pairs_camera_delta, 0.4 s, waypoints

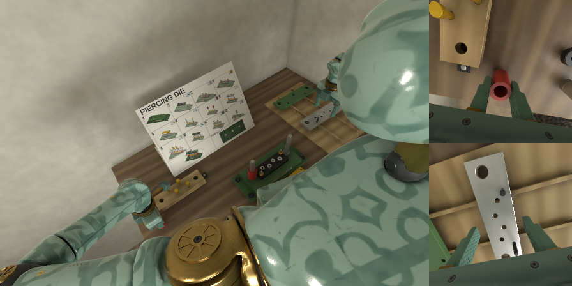R 469 -145 959, 11 60 79, 53 64 -56, 72. L -192 264 769, 12 60 79, 56 61 -55, 30. Base. Camera 779, -12 -60 -79

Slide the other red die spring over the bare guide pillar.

R: position x=+0 y=+0 z=+0 | L: position x=+21 y=-31 z=-19 rotation rx=+0.0 ry=-0.1 rz=+0.0 grip=-30
